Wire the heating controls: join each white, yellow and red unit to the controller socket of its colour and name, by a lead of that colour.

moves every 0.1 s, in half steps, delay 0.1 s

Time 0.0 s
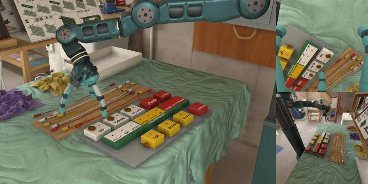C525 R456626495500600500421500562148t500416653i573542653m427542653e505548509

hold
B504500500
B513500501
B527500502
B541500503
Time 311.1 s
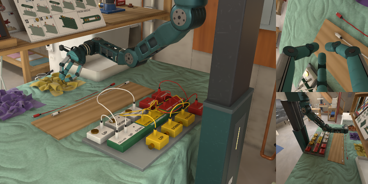C525 R415644598452571448548571552016t500484653i514508652m486508652e499616591

R500544500e500544500
R500546500e500544500
R500544500e500544500
R500542500e500544500
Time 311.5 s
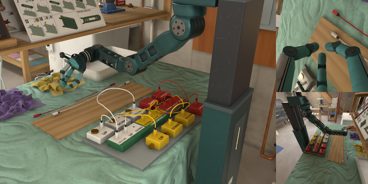C525 R415654598452571448548571552016t500484653i514508652m486508652e499625591

R500540500e500544500
R500542500e500544500
R500544500e500544500
R500544500e500544500
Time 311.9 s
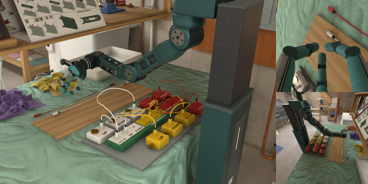C525 R415662598452571448548571552016t500484653i514508652m486508652e499634591

R500544500e500544500
R500540500e500544500
R500532500e500544500
R500520500e500532500
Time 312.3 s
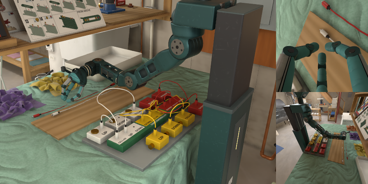C525 R415671598452571448548571552016t500484653i514508652m486508652e499643591

hold
hold
hold
hold
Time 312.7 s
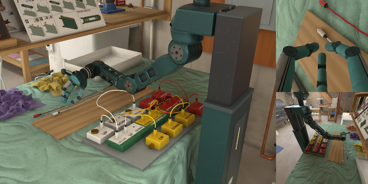C525 R415672598452571448548571552016t500484653i514508652m486508652e499645591

hold
hold
R479520493
R460536485498498501500
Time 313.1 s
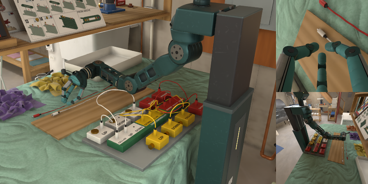C525 R414673598452571448548571552016t500484653i514508652m486508652e498644592

R460542478498496501500
R470538475
R481532479
R486524486
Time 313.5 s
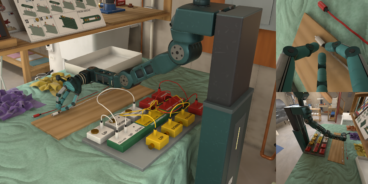C525 R407681593453570447547571552016t500484653i514508652m486508652e492638592

R494514492
hold
hold
R499506498
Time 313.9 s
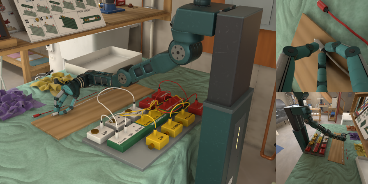C525 R406683592452570447547571552015t500484653i514508652m487508652e491636592

Rm499501501
Ri501501501
hold
Rm498501501
hold
Rt500493500i490495498m509495498
Ri482489488m518489488
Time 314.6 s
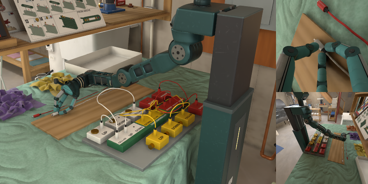C525 R406683592452570447547571552014t500483653i512507652m487507652e491636592

hold
R500502500i487493490m513494491
Ri488494492m512495493
Ri488494492m511495493
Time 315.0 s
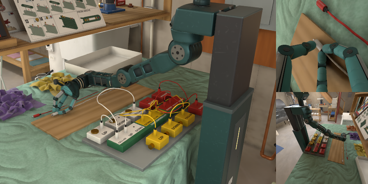C525 R406683592452570447547571552012t500477653i509505650m491505650e491636592

Ri488494492m511495493
hold
hold
hold
R511480504500492500500
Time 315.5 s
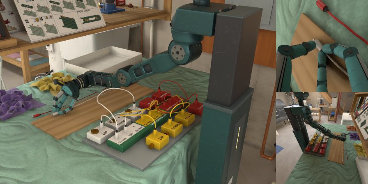C525 R406683592452570447547571552012t500477653i509505650m491505650e491636592

R525458509500484500500
R548446516500476500500
R569452519500470500500
R581464522500470500500
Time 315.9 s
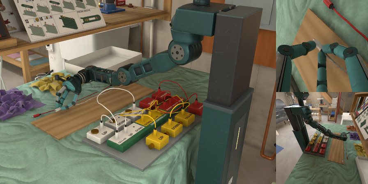C525 R413675594459570442540571558012t500477653i509505649m491505650e493635596

R579476522500474500500
R551488513499484498500
hold
R502500499
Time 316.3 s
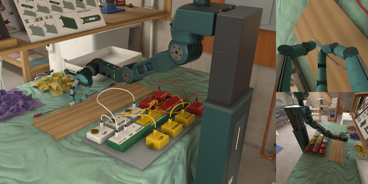C525 R426671597468570436531571563012t500477653i509505649m491505650e496635598

R499502498500498500500
hold
hold
R500498500
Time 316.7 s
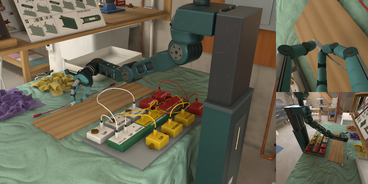C525 R426671597469570436530571563012t500477653i509505649m491505650e495634599

R500494500
R500484500e502488499
R500474500e502474499
R500462500e502464499
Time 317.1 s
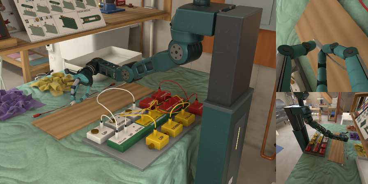C525 R426669597469570436530571563012t500477653i509505649m491505650e496632599

R502456499e502464499
R500450500e502462499
R500456500e502462499
R500460500e500462500
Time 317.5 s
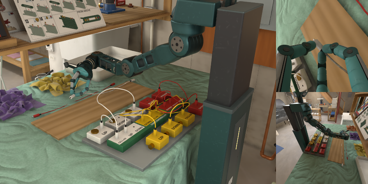C525 R426659597469570436530571563012t500477653i509505649m491505650e496624599

R500464500e500462500
R500464500e500462500
R500464500e502462499
R500460500e502462499
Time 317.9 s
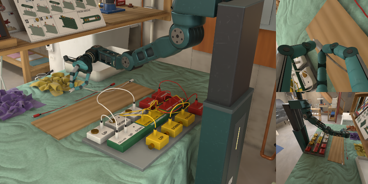C525 R426652597469570436530571563012t500477653i509505649m491505650e496616599

R500460500e502462499
R500464500e500462500
R500464500e500462500
R500462500e502462499
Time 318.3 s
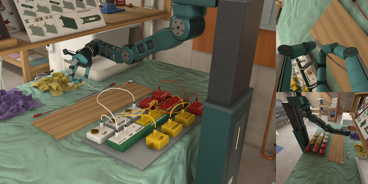C525 R426644597469570436530571563012t500477653i509505649m491505650e496608599

R500462500e502462499
R502464499e502462499
R500460500e502460499
R500460500e500460500
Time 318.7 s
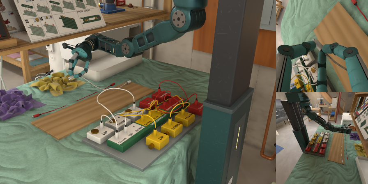C525 R427636597469570436530571563012t500477653i509505649m491505650e496600599

R500462500e500460500
R500460500e502460499
R500460500e500460500
R500460500e500460500
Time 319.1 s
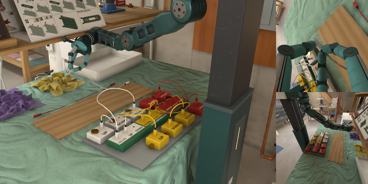C525 R426627597469570436530571563012t500477653i509505649m491505650e496592599

R500462500e500460500
R500462500e500460500
R500468500e500460500
R500476500e500462500
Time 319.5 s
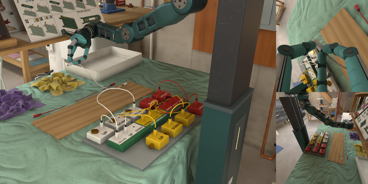C525 R426619597469570436530571563012t500477653i509505649m491505650e496584599

Re500476500
hold
hold
hold
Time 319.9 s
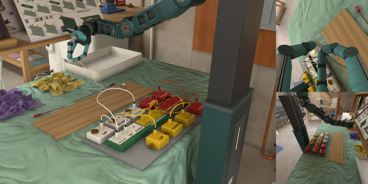C525 R427618597469570436530571563012t500477653i509505649m491505650e496581599

hold
R511500491513496507500
R522502483525494516500
R530506474535496521500
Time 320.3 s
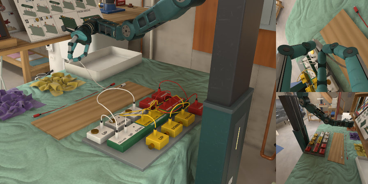C525 R428618596467574442526567570012t500477653i509505649m491505650e499588595

R533506471539498520500
R541506468543502519500
R544506465545506518500
R550508460548512516500
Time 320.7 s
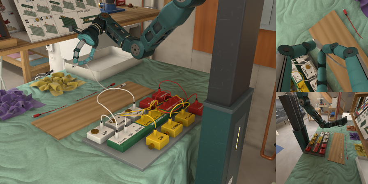C525 R437620589454584471519542589012t500477653i509505649m491505650e509605582

R558510454550516512500
R572510446549520504500
R587512436546526497500
R598516427534530488500
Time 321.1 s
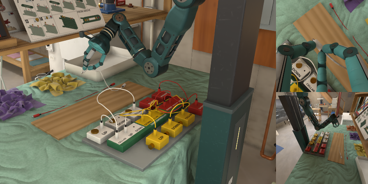C525 R453623578452587508534510593012t500477653i509505649m491505650e525617563

R599522422515532478500
R595528420499532470500
R587536416490528465500
R581546415490520462500
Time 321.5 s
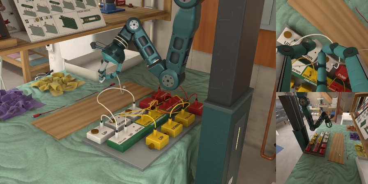C525 R473630561474595516554500584012t500477653i509505649m491505650e539622550

R577556416497506461500
R573564424513490464500
R568566444526476469500
R557564463536468474500
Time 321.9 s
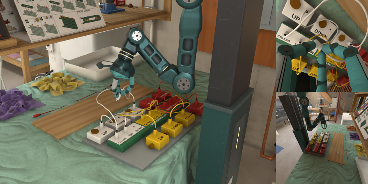C525 R487642549495597525547481586012t500477653i509505649m491505650e551622546

R547560478540464476500
R537558486541464478500
R531560488541464478500
R524562489542466479500
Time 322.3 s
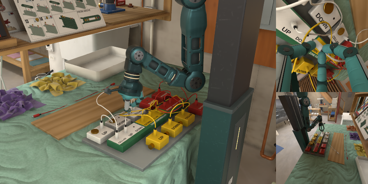C525 R496654546500586552520449584012t500477653i509505649m491505650e557621549

R518562491544468481500
R509548493534476485500
R503524498517488492500
R500506500503496498500
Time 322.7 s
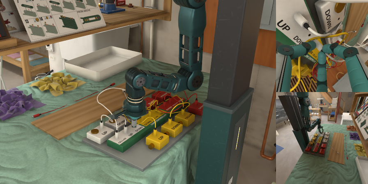C525 R498663545498571571500429571012t500477653i509505649m491505650e554622551

R500500500
hold
hold
hold
R498510497504500502500
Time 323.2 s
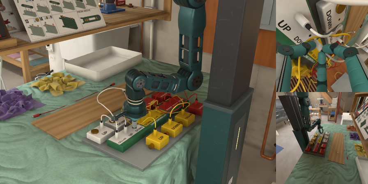C525 R498663545498571570499430571012t500477653i509505649m491505650e554622551

R496520495508500504500
R499520498507500502500
R504514505
R504512505
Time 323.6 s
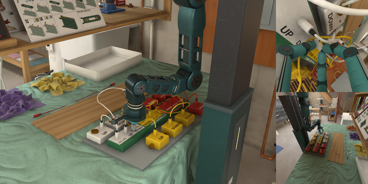C525 R498667545497568573500427568012t500477653i509505649m491505650e554622551

R500512503
R498516501
R500520503
R500522503
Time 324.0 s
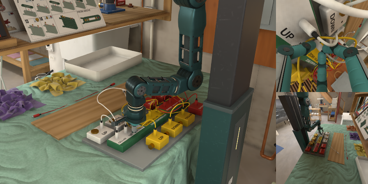C525 R498669545497568574501426568013t500477653i509505649m491505649e554622551

R501522502499500498500
R500518503
R500514503
hold
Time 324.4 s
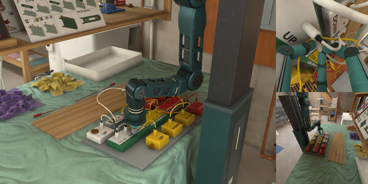C525 R498670545497567574501426567013t500477653i509505649m491505649e554622551

hold
R501504502
R502496499
R500496500
hold
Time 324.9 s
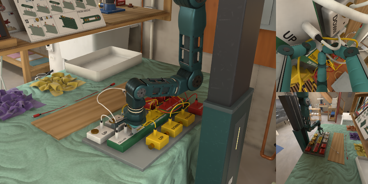C525 R498670545497568573500427568012t500477653i508505649m491505649e554622551

hold
R502502499t500503500i506504504m494503504
R500504500t500503499i504502502m497502502
Rt500506498i498499500m502499500
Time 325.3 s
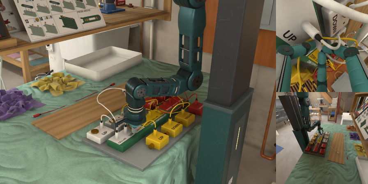C525 R498670545497568573500427568014t500478653i510506650m490506650e554622551

R499498498t500503500i506503502m495503502
R501478482500498503500m494503502
R501452463501494507500m493504502
R504428453498486517500i502501501m497502501
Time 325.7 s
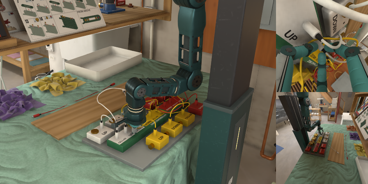C525 R498667543496568573501427568019t500482652i515509652m485509652e553622551

R505416455498478527500m500500499
R506416472497472535500m501499500
R501420489495470539500
R495422504494470541500
